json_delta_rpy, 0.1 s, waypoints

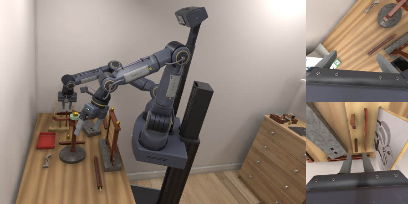R 645 -142 127, 13 -31 -94, 93 36 1, 28. L 365 362 316, 25 13 -96, -41 -88 -22, 110. Base. Camera 169 1124 817, -6 -92 -39, -98 -2 20

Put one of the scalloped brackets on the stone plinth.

{"right": {"position": {"x": 1.5, "y": -5.7, "z": -31.2}, "rotation": {"roll": 0.3, "pitch": -0.1, "yaw": 0.3}}, "left": {"position": {"x": -0.1, "y": -0.2, "z": 0.1}, "rotation": {"roll": -0.1, "pitch": -0.6, "yaw": 0.1}}, "base": {"forward": -0.2, "left": 0.0, "turn_left": 0.0}}
